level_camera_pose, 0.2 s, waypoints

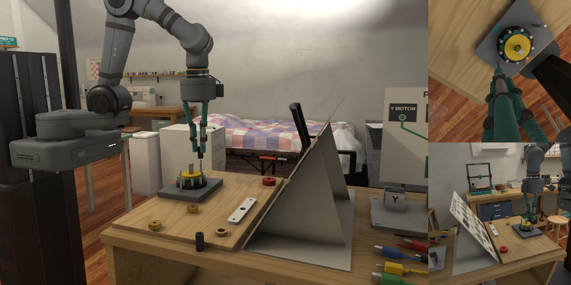R -45 205 923, 0 100 0, -48 0 -88, 15. Base. Camera 330, 0 20 98, 100 2 0
R489551481500600500452500412015 B500500500

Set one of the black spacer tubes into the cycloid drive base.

R489552481500600500452500412011
